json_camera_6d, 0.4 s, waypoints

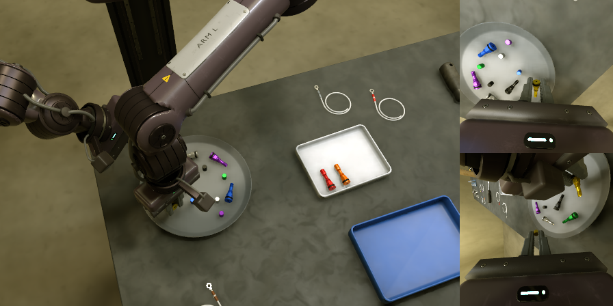R -139 -33 832, 69 12 72, -57 70 43, 9. L -110 101 836, -2 49 87, -69 62 -36, 15. Base. Camera 824, 1 -48 -88
{"right": {"position": [-0.139, -0.033, 0.832], "rotation": [0.453, 0.699, -0.553, -0.568, 0.705, 0.425], "gripper": 0.009}, "left": {"position": [-0.110, 0.101, 0.836], "rotation": [0.719, 0.612, -0.329, -0.695, 0.621, -0.363], "gripper": 0.015}, "base": [0.000, 0.000, 0.000]}

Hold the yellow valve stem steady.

{"right": {"position": [-0.115, -0.024, 0.824], "rotation": [0.725, -0.027, -0.689, -0.069, 0.991, -0.112], "gripper": 0.000}, "left": {"position": [-0.083, 0.070, 0.834], "rotation": [0.886, 0.463, 0.026, -0.353, 0.711, -0.608], "gripper": 0.000}, "base": [0.000, 0.000, 0.000]}
